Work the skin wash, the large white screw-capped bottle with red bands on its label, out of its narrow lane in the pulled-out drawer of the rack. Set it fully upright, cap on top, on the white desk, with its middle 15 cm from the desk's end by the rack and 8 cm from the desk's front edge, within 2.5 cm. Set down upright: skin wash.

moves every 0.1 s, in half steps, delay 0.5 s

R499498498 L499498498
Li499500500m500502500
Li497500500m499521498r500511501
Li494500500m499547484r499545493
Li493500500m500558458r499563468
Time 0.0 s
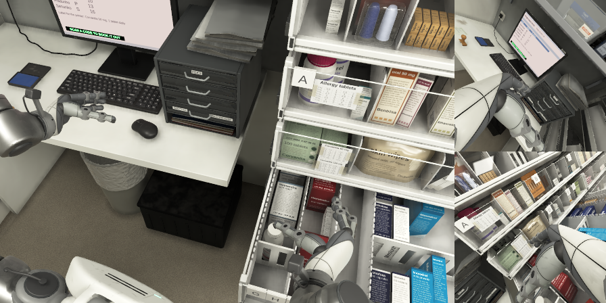C551 R535661343472537589595501530104t509490633i525612635m507613635r489613631e599671262 L422664421588534534544470415104t509510633i525388635m506387635r489387631e314673355

Lm501541454r500553443
Lm501517468r500524450
Lr501504474
Lm500501493r501499492
Lt500498501i499501500m500500495
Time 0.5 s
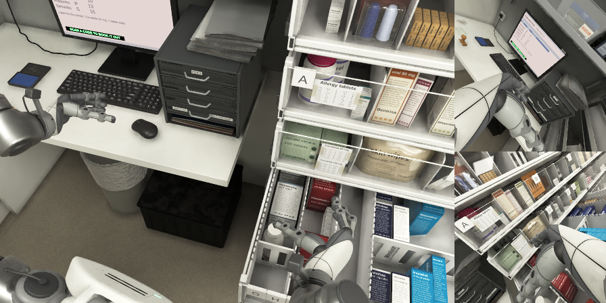C551 R535661343472537589595501530104t509490633i525612635m507613635r489613631e599671262 L422664422588534534544470415082t509510633i519388634m505436617r488433622e315673355

R508494485 L512500489501506502500t501494501i499504501
R520484469 L531504477505514504500t501491501i499507501
R535474453e523552540 L553506467507524510500t502490500i500507499
R546468441e516554514 L569508458510530511500t501493500i500505499
R553462428e510550493 L574508451510534511500i500503498
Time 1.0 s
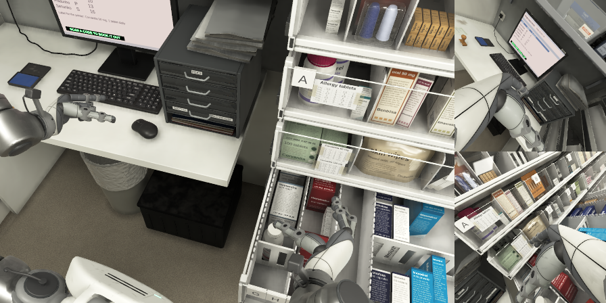C551 R535661343472537589595501530104t509490633i525612635m507613635r489613631e599671262 L422664422588534534544470415072t509510633i517390635m506453582r489456572e315673355

R554460421e506544481 L575508449510536511500t500498498i500504499
R550462425e502534468 L576508450511536512500t501494500i500508500
R544466437e498528456 L577510452509536513500t501491500i500510500
R534472451e495518455 L577510452509536513500t502490500i500511500
R524478463e495512464 L577508452510536511500t502489500i500510500
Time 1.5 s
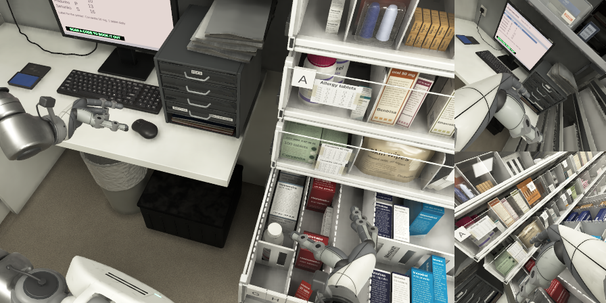C551 R543656333471537588595501530104t509490633i525612635m507613635r489613631e603681269 L433666414590538520530477407054t511498635i516401636m506453581r489456571e318676364

R513486478e497508477 L576508450510536511500t502490500i500505500
R505492488 L576510450510536511500t500501500
L577508452511536512500t500491499i501512498m500500498r500500498
L577508452511536512500t500502500i500502500m501500500r501500500
L576508450508534512500t500498500
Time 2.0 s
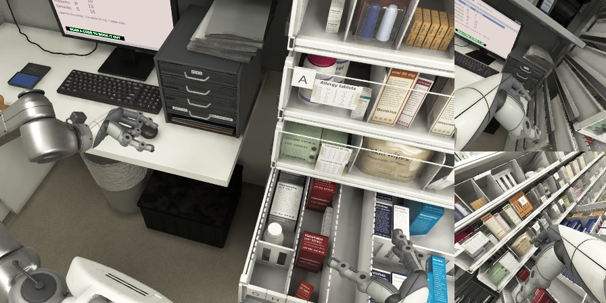C551 R555647317471537588595501530104t509490633i525612635m507613635r489613631e603690260 L455670400587549493498488401035t513486634i516416635m506453580r489456571e334681386

L577510449508534512500t500496500i500501500m500500501r500500501
L577508449510536511500t500498500i500498500
L577508449510536511500
L576508450510534511500
L576508450510534511500
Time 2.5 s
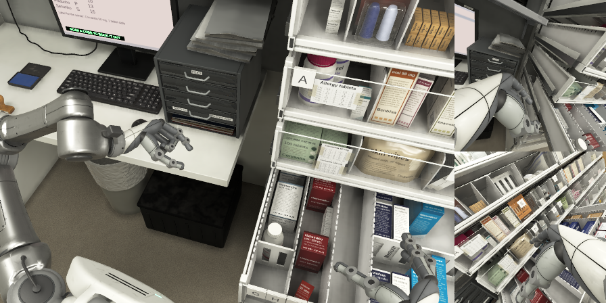C551 R556646316472537589595501530104t509490633i525612635m507613635r489613631e602690258 L475673387575560472468495405028t513481634i516421635m507453580r490456571e356681401

L572508452510534511500
L567508455507530510500
L555506463506524508500
L540504473505518504500
L520500483504512503500
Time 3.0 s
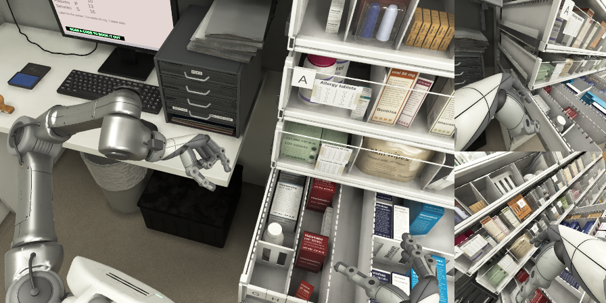C551 R556646316472537589595501530104t509490633i525612635m507613635r489613631e602690258 L495676374556570456441497420026t514479634i517419635m507453580r489456571e382679409

R495498498 L505500493
hold
hold
hold
hold
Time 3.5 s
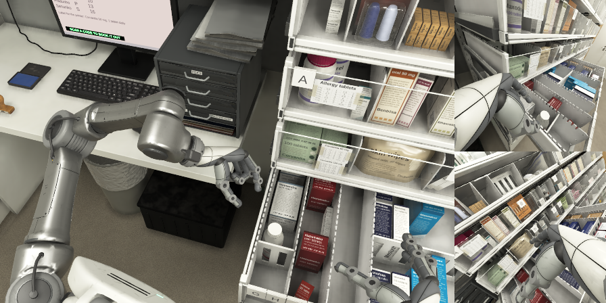C551 R556646316472537589595501530104t509490633i525612635m507613635r489613631e602690258 L508678365542576450426496433027t514479634i517419635m507453580r489456571e398678410

L496498497
R494498496 L494496496
hold
hold
hold
L499500498
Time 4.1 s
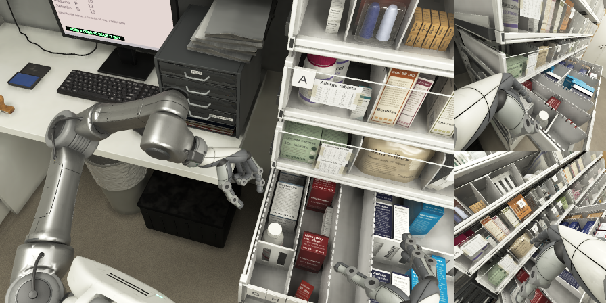C551 R556646316472537589595501530104t509490633i525612635m507613635r489613631e602690258 L508678365541577450425496433027t514479634i517419635m507453580r489456571e400678410

L509514495
L521532494
L532550493
L539560489
L541564484
L539562480
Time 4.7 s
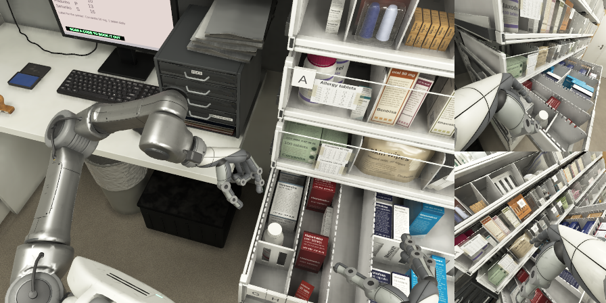C551 R555646315472537589595501530104t509490633i525612635m507613635r489613631e602689258 L508678365541577450426497433027t514479634i517419635m507453580r489456571e400678410

R496496497 L532556479
L524544477
L514532479
L508522485
L504510491
